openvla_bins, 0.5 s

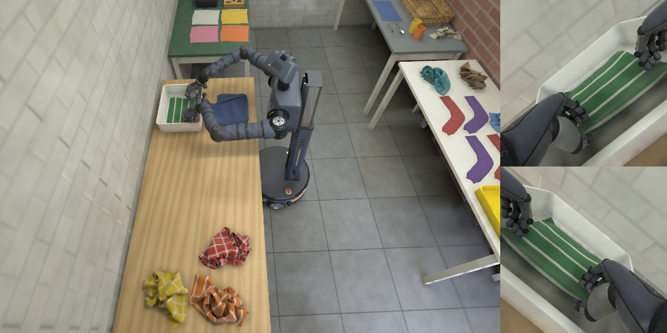R -417 -492 1952, -10 60 79, -98 9 -19, 25, tips 15 26 124, 21 66 125, 4 66 125, -13 66 122, -28 67 109. L -409 -327 1849, -10 46 88, 99 13 5, 22, tips 14 -28 125, 21 -64 125, 4 -65 125, -12 -64 122, -27 -65 109. Base. Camera 1423, -1 -53 -85

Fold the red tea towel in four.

135 127 127 128 131 126 91 128 130 128 128 128 128 128 128 128 128 128 128 128 130 128 134 127 127 128 131 127 91 128 127 128 128 127 128 128 128 128 128 125 128 128 125 128 128 128 128
